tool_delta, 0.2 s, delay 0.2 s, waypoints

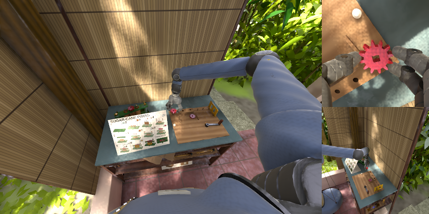R 118 736 671, 1 100 0, -86 0 50, 49, tips 0 -36 176, 15 37 178, -15 34 178. Base. Head -13 46. Camera 868, 0 72 69, 100 0 0

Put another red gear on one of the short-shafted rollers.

R516548483500499511485t500509498i500491499m500495499 B500500500 E501500
